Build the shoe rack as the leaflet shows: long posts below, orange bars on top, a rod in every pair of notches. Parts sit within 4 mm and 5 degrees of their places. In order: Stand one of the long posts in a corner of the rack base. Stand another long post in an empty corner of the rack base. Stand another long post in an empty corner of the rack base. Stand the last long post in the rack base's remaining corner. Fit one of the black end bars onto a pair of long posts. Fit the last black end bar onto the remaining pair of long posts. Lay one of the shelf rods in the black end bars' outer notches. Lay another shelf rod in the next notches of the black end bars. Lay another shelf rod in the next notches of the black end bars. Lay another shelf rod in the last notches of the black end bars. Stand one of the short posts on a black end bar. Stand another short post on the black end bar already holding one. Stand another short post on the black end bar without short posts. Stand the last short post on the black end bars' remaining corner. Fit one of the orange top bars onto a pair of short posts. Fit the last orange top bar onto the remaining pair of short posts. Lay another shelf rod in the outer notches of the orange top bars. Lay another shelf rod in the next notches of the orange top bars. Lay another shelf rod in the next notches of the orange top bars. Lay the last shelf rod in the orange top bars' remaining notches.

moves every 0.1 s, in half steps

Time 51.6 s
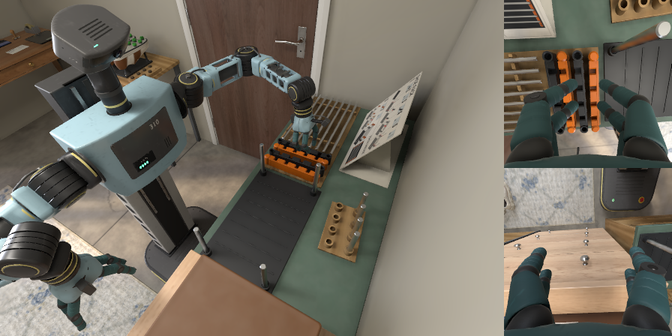C549 R406650293500600500556500583112t519434631i519566631m481566631r481434631e335623289 L538674423511599488444496417029t519523631i519478631m481478631r481522631e488623492

L493570535524488524500e520508478
L494566525517492515500
L497542514
hold
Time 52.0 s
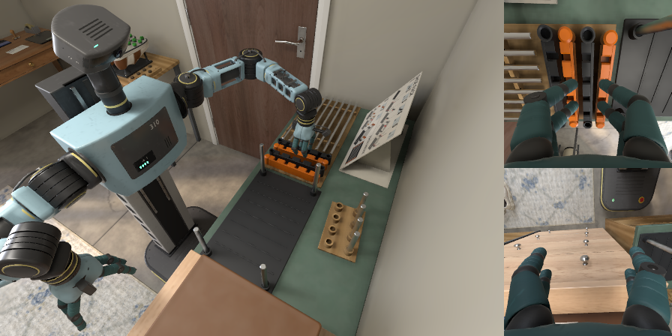C549 R406650293500600500556500583112t519434631i519566631m481566631r481434631e335623289 L537684428500600500449500414029t519523631i519478631m481478631r481522631e490624489

hold
L498500500500500500500
hold
L498502500
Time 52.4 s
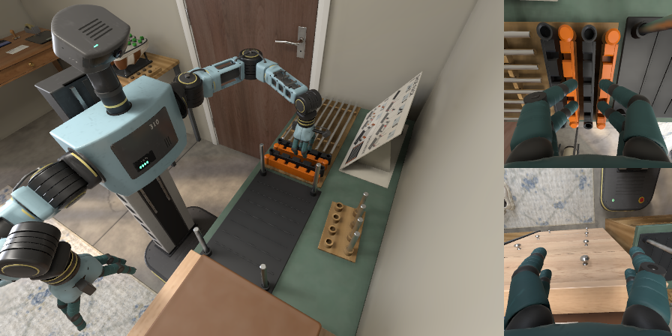C549 R406650293500600500556500583112t519434631i519566631m481566631r481434631e335623289 L537685429500600500449500414029t519523631i519478631m481478631r481522631e490624489

L496520500
L496538500
L494554500
L496558500500498500500
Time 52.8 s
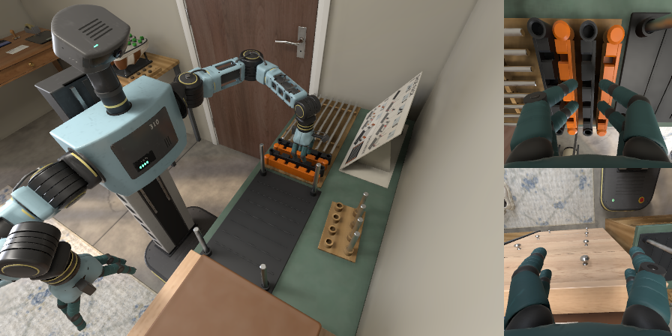C549 R406650293500600500556500583112t519434631i519566631m481566631r481434631e335623289 L537691428500600500449500414029t519523631i519478631m481478631r481522631e491625489

L496552500
L498544500
L498536500
L498532502
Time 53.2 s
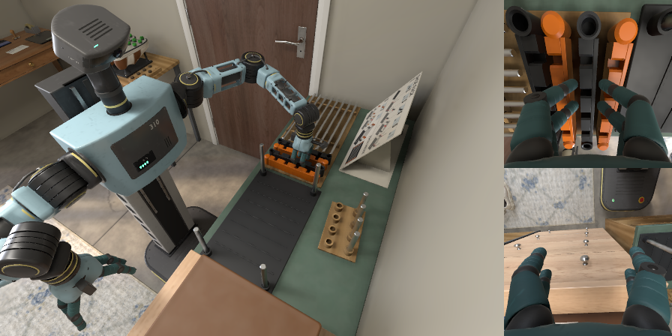C549 R406650293500600500556500583112t519434631i519566631m481566631r481434631e335623289 L537699428500600500449500414028t519523631i519478631m481478631r481522631e491627488

hold
L498512502
L498502500
hold
hold
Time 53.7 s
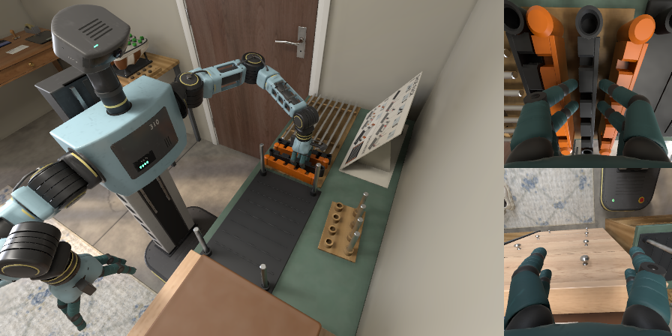C549 R406650293500600500556500583112t519434631i519566631m481566631r481434631e335623289 L536701428500600500449500414028t519523631i519478631m481478631r481522631e491628487

hold
hold
hold
L498498498
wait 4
Lt500494500i500505500m500504500r500495500
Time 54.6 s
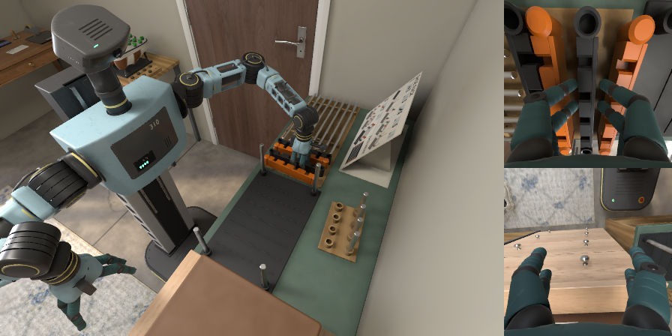C549 R406650293500600500556500583112t519434631i519566631m481566631r481434631e335623289 L536701428500600500449500414028t519523631i519478631m481478631r481522631e491628487

hold
Lt500494500m500504500r500495500
Lt500499500i500499500m500502500r500495500
Lt500493497i500509497m500509497r500491497
Lt500481491i500528487m500527487r500474487
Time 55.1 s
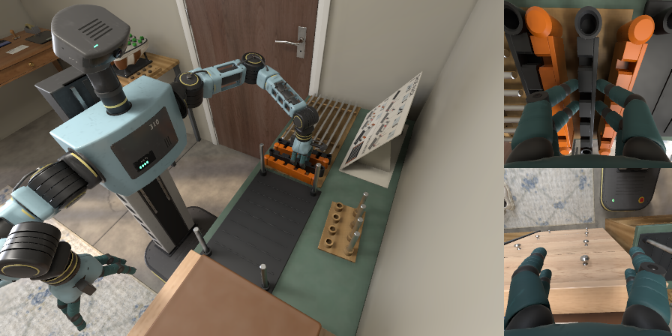C549 R406650293500600500556500583112t519434631i519566631m481566631r481434631e335623289 L536701428500600500449500414021t519518631i519480631m481480631r481517631e491628487

Lt500471484i500542473m500541474r500461474
Lt500469482i500545468m500544469r500458469
Lt500470483m500544469
Lt500471483
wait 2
L498472502
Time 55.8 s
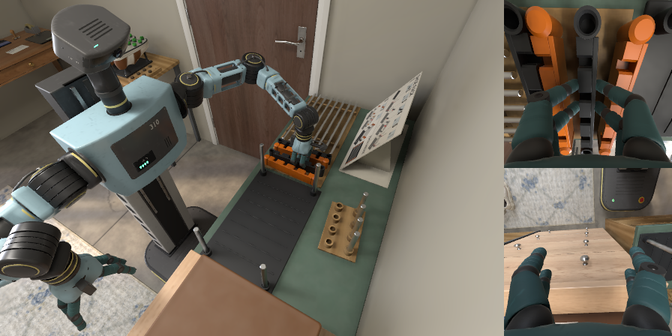C549 R406650293500600500556500583112t519434631i519566631m481566631r481434631e335623289 L536701428500600500449500414017t519515630i519482631m481482630r481515630e491628487

L498444500
L498406498
L496384494
L491366485
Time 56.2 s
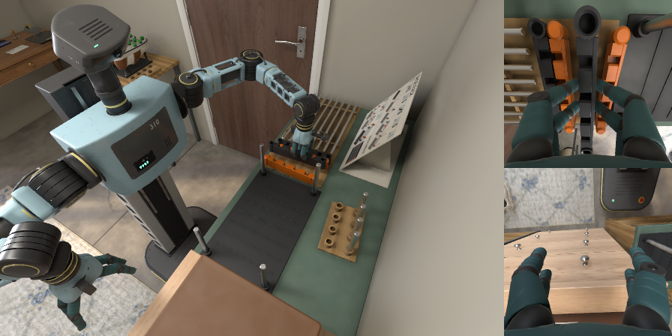C549 R406650293500600500556500583112t519434631i519566631m481566631r481434631e335623289 L536686428500600500449500414017t519515630i519482631m481482630r481515630e490625489

L484360475
L475362458
Re500500498 L468370444e529476464
L456384425
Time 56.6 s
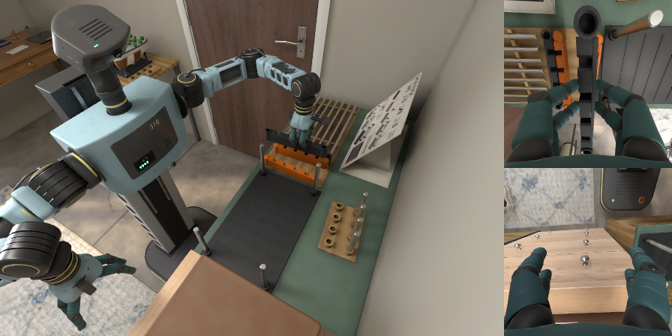C549 R406650293500600500556500583112t519434631i519566631m481566631r481434631e335623289 L532664420500600500449500414017t519515630i519482631m481482630r481515630e493622486

L449398410
L440420394
L435440385
L430460377
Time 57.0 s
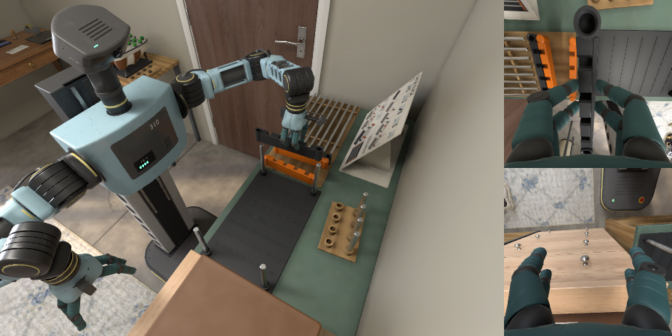C549 R406650293500600500556500583112t519434631i519566631m481566631r481434631e335623289 L523651403500600500450501414017t519515630i519482631m481482630r481515630e500619474

L428476373e534480401
L426490373e526470400
L426500373e520470394
L426504373e513476389
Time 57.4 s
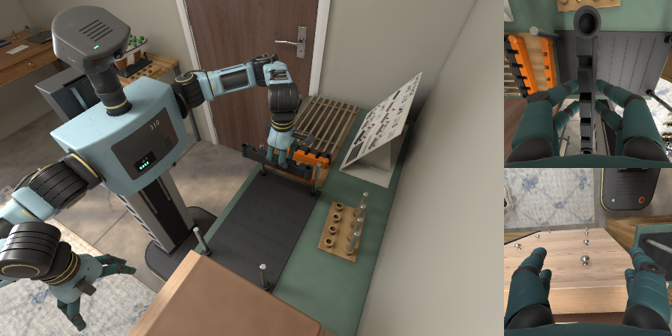C549 R406650293500600500556500583112t519434631i519566631m481566631r481434631e335624289 L511649381500600501449501414017t519515630i519482631m481482630r481515630e505615457

L428508371t500471484i500545467
L428508371
L428510371
L428510373
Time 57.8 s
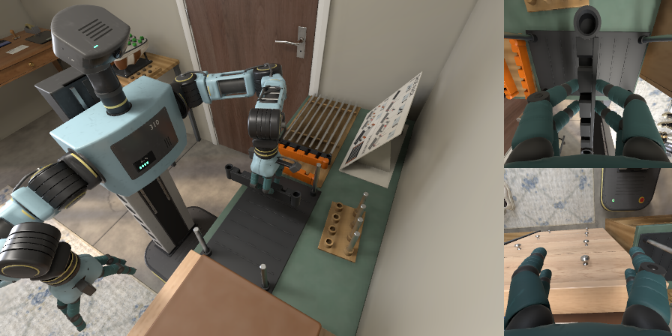C549 R406650293500600500556500583112t519434631i519566631m481566631r481434631e335623289 L499650360500600501449501414017t519515630i519482631m481482630r481515630e505612436

L428510373496502500500
L428510373
L430508377e447490380
L438508393
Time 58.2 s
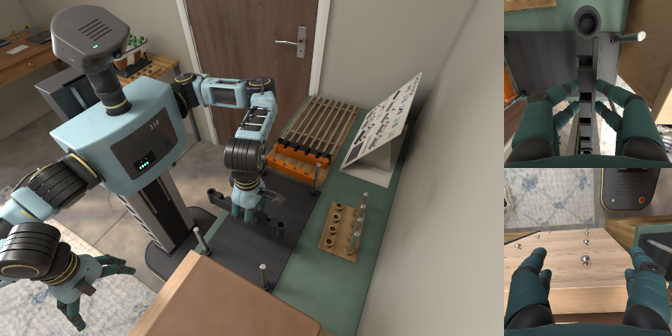C549 R406650293500600500556500583112t519434631i519566631m481566631r481434631e335623289 L489652341499600501449501414017t519515630i519482631m481482630r481515630e499612415

L451506414
L470504446
L486502475
hold
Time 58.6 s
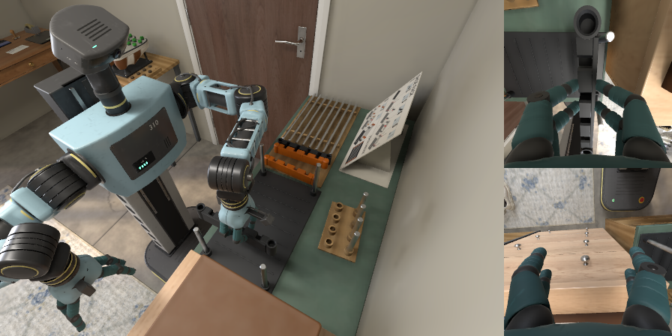C549 R406650293500600500556500583112t519434631i519566631m481566631r481434631e335623289 L482653329500600500449500414017t519515630i519482631m481482630r481515630e492611404

hold
hold
hold
hold
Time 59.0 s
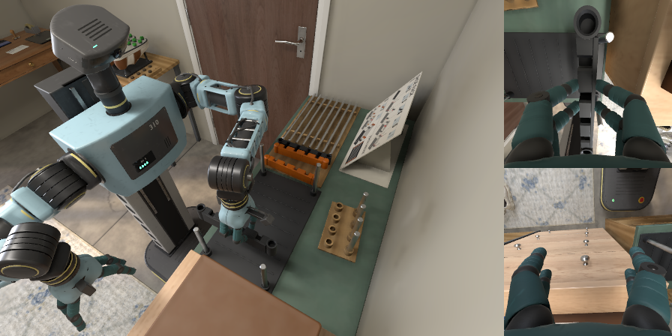C549 R406650293500600500556500583112t519434631i519566631m481566631r481434631e335623289 L482653329500600500449500414017t519515630i519482631m481482630r481515630e492611404

L500498504
L502498506
hold
hold
hold
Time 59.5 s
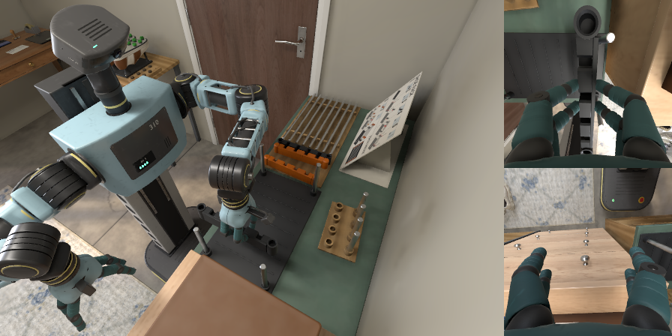C549 R406650293500600500556500583112t519434631i519566631m481566631r481434631e335623289 L483653329500600500449500414017t519515630i519482631m481482630r481515630e492611404

Lt500472485i500545466m500544468
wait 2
L483502485502500500500
L467508468
L461516459
L463522463502500498500
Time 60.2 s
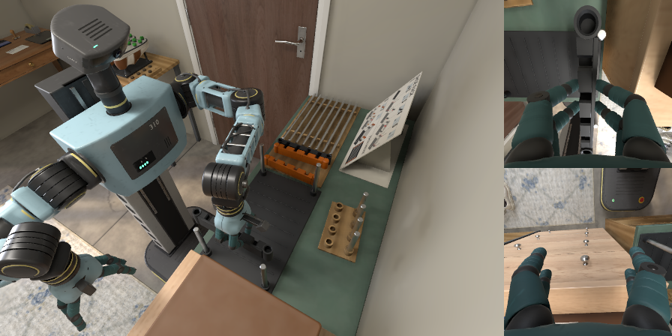C549 R406650293500600500556500583112t519434631i519566631m481566631r481434631e335623289 L480654326500600501449500414017t519515630i519482631m481482630r481515630e488611399

L476530476
L487534489
L496540498
L498540502
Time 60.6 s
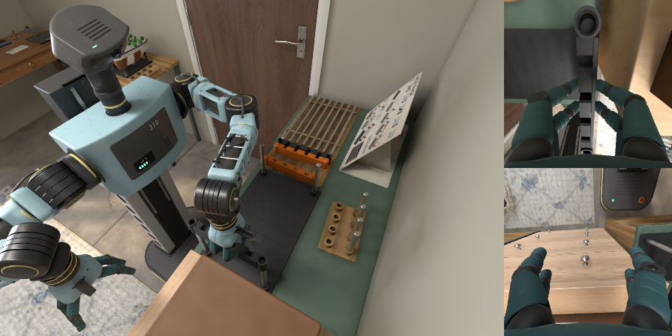C549 R406650293500600500556500583112t519434631i519566631m481566631r481434631e335623289 L476660321501600502449502414017t519515630i519482631m481482630r481515630e486614396

L498532504
hold
hold
hold
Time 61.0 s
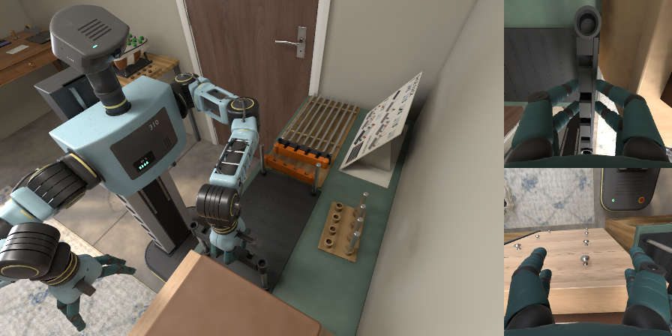C549 R406650293500600500556500583112t519434631i519566631m481566631r481434631e335623289 L476664321501600502449502414017t519515630i519482631m481482630r481515630e486616396

Lt500478490i500537477m500536478r500466479
Lt500492497i500514495m500514495r500487495
Lt500501500i500499500m500499500r500501500
Lt500503500i500497500m500497500r500503500
Lt500503500i500497500m500497500r500503500
hold
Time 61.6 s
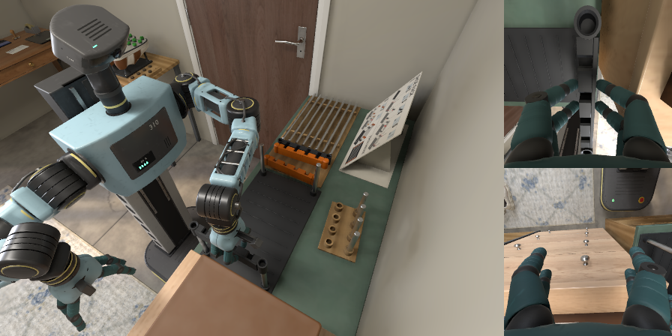C549 R406650293500600500556500583112t519434631i519566631m481566631r481434631e335623289 L476664321501600502449502414023t519519630i519479631m481479631r481519631e486616396

hold
Lt500501500r500502500
L500494504t500502500r500502500
L500470504i500499500r500502500
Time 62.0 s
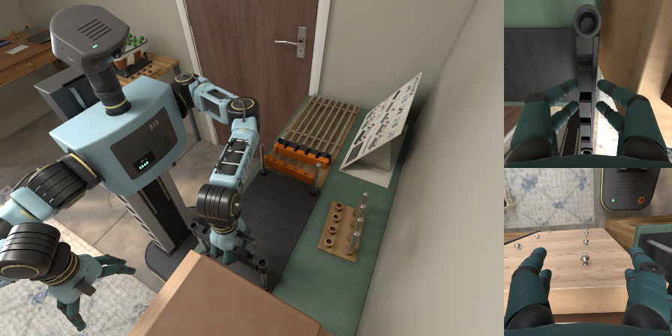C549 R406650293500600500556500583112t519434631i519566631m481566631r481434631e335623289 L476664321501600502449502414026t519521630i519478631m481478631r481521631e486616396

L505446510m500499500r500502500e498470502
L519432535t500501500e518464525
L535436565e542470555
L554466596e565490585
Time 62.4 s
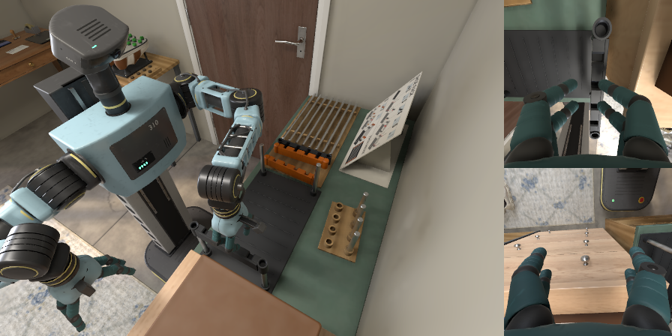C549 R405650293500600500556500583112t519434631i519566631m481566631r481434631e335623289 L479654327501600501449501414028t519522630i519478631m481478631r481522631e489611400

L565498615e572508605
L570522625e569520613
L570532627t500501500e559522620
L570534625
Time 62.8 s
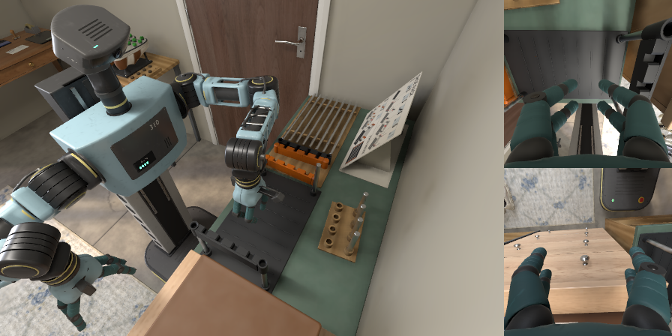C549 R406650293500600500555500583112t519434631i519566631m481566631r481434631e335623289 L491656347501600500449501414029t519522630i519478631m481477631r481522631e501613419

L570534625
L570534627
L570534627
L570536627
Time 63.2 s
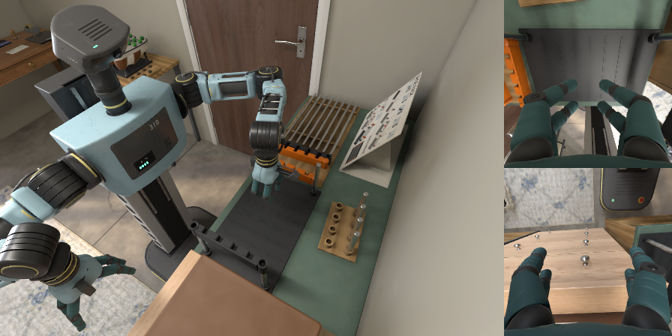C549 R406650293500600500555500583112t519434631i519566631m481566631r481434631e335623289 L502662367501600500449501414029t519523630i519478631m481477631r481522631e506617440

L570536627
L570536627e485512623
L570534627500500500500
L570534627
